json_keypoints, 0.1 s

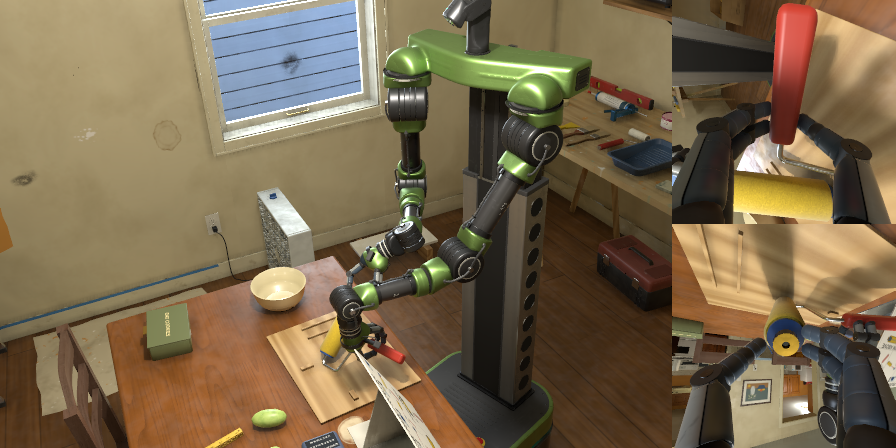R 422 -131 923, 75 8 -65, -19 98 -10, 39, tips 0 -29 146, 12 27 147, -12 27 147. L 500 26 859, -67 -4 -74, 73 9 -67, 24, tips 0 21 145, 12 -20 146, -12 -20 146. Base. Camera 1495 1147 2166, -54 -67 -51, -75 66 -8
{"right": {"points": [331.2, -141.0, 1001.8, 427.1, -160.1, 926.3, 416.0, -102.7, 920.6], "thumb": [0.0, -28.6, 145.9], "index": [11.5, 27.3, 146.5], "middle": [-11.5, 27.1, 146.6]}, "left": {"points": [580.8, 31.0, 947.8, 516.2, 28.2, 844.4, 484.2, 24.2, 873.6], "thumb": [0.0, 20.7, 144.6], "index": [11.5, -19.7, 145.9], "middle": [-11.5, -20.1, 145.9]}, "base": [0.0, 0.0, 0.000]}

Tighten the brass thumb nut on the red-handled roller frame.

{"right": {"points": [330.9, -141.1, 1002.7, 436.8, -152.0, 940.0, 406.5, -111.0, 909.7], "index": [11.5, 28.4, 146.5], "middle": [-11.5, 27.2, 146.5]}, "left": {"points": [581.6, 31.1, 947.7, 511.0, 27.6, 849.7, 489.9, 24.8, 869.2], "thumb": [0.0, -4.9, 134.1], "index": [11.5, 5.7, 134.0], "middle": [-11.5, 6.6, 133.1]}, "base": [-0.1, 0.1, 0.000]}
